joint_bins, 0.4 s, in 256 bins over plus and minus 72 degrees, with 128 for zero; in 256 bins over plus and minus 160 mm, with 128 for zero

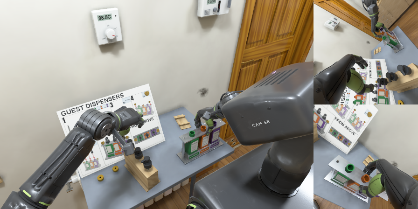R joints 112 56 -110 138 59 -74 87, 404 -174 1031, 0 2 -100, 100 2 0, 38, tips 15 20 124, 23 73 125, 6 73 125, -10 43 56, -22 42 51. L joints 86 64 -64 125 91 -57 -14, 441 144 1149, 43 -8 -90, -29 93 -22, 58, tips 15 -10 124, 24 -83 126, 6 -83 125, -10 -40 66, -21 -39 59. Torso joints 451. Base. Camera -63 295 1625, 73 -37 -58, -48 -87 -4

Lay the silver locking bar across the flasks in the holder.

128 128 128 128 128 128 128 152 126 99 132 129 147 131 128 147 131 128 127 130 128 128 128 128 128 128 128 128 128 128 154 128 128 128 128 128 128 128 128 128 128 128 128 128 128 128 128 128 128 128
